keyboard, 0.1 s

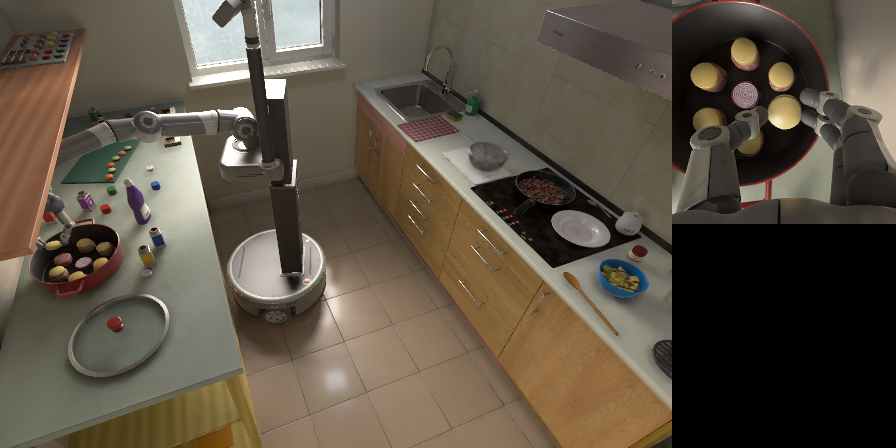R -1019 1009 983, 6 87 -49, -98 -5 -21, 44, tips 0 -34 176, 30 29 177, 0 34 178, -30 100 174. Base. Camera 1122, 0 68 73, 100 0 0

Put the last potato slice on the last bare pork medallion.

> d1 f6 i3 j2 x15
